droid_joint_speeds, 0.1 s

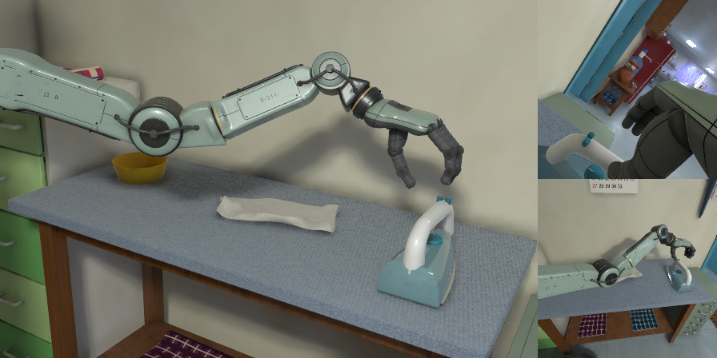R joints 59 64 51 -25 -63 27, 483 -798 199, 3 -35 -94, 8 -93 35, 55, tips 20 20 148, 27 93 150, 5 93 150, -16 94 146. Torso joints 450. Camera -582 -1088 560, 81 48 -33, 52 -85 2

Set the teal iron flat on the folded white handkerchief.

[0.00, -0.01, 0.03, 0.00, -0.01, -0.01, 0.53, 0.000, 0.000, 0.000, 0.000, 0.000, 0.000, 0.000, 0.000, 0.000, 0.000, 0.000, 0.000, 0.000]
